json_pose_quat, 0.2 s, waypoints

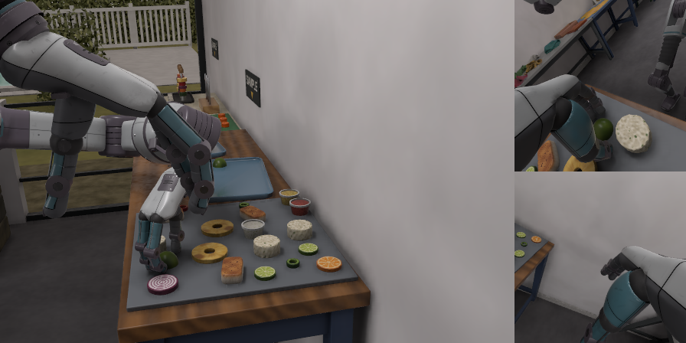R 582 -329 312, 1 0 -100, 100 0 1, 119, tips 21 -14 152, 30 130 154, 6 130 155. L 562 71 32, -1 0 -100, 42 91 -1, 55, tips 21 -20 153, 34 -95 155, 9 -96 154. Camera 679 -805 496, 7 94 -33, 100 -9 -3
{"right": {"position": [0.582, -0.329, 0.312], "rotation": [0.004, 0.706, 0.708, 0.006], "gripper": 0.119, "thumb": [0.021, -0.014, 0.152], "index": [0.030, 0.130, 0.154], "middle": [0.006, 0.130, 0.155]}, "left": {"position": [0.562, 0.071, 0.032], "rotation": [0.005, -0.217, -0.976, 0.002], "gripper": 0.055, "thumb": [0.021, -0.020, 0.153], "index": [0.034, -0.095, 0.155], "middle": [0.009, -0.096, 0.154]}}

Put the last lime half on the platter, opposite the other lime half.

{"right": {"rotation": [0.000, 0.707, 0.707, 0.000]}, "left": {"position": [0.562, 0.071, 0.031], "rotation": [0.004, -0.215, -0.977, 0.000]}}
